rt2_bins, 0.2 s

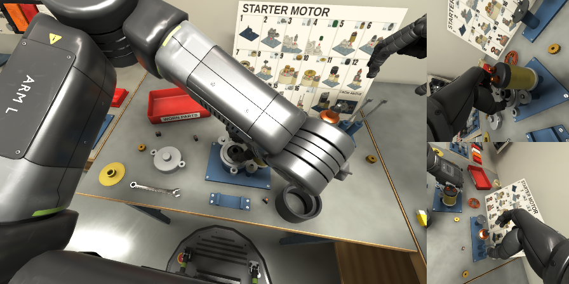R 460 -272 1064, 0 0 -100, 56 83 0, 62, tips 15 8 124, 23 85 125, 6 86 125, -10 40 66, -21 39 59. L 359 1 911, 1 44 -90, -100 -5 -4, 23, tips 14 -20 125, 15 -72 125, 6 -43 73, -10 -40 63, -22 -40 57. Base. Camera 138 11 1268, 53 12 -84, 17 -98 -3

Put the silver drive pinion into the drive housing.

0 128 128 128 128 128 128 89 128 128 128 128 128 128 128 128 128 128 128 128 128 128 128 128 128 135 128 128 128 202 128 125 128 128 128 128 128 128 128 128 128 128 128 128 128 128 128 128
